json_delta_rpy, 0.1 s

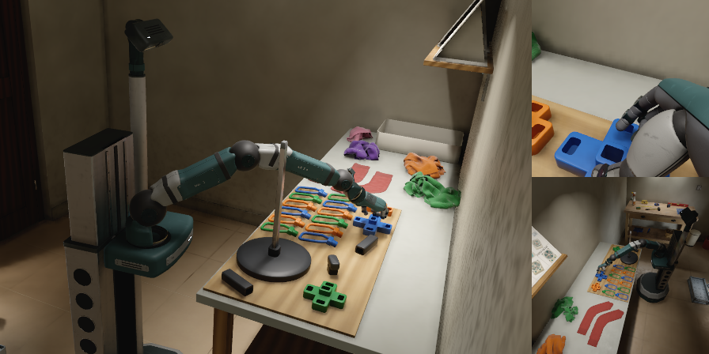R 745 436 916, 7 57 -82, 99 -13 0, 30, tips 15 15 124, 16 78 125, 6 43 74. Base. Camera 728 -1264 1727, -21 90 -39, 96 26 7

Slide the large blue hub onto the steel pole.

{"arm": {"position": {"x": -0.9, "y": -0.2, "z": -6.1}, "grip": 0.24}}
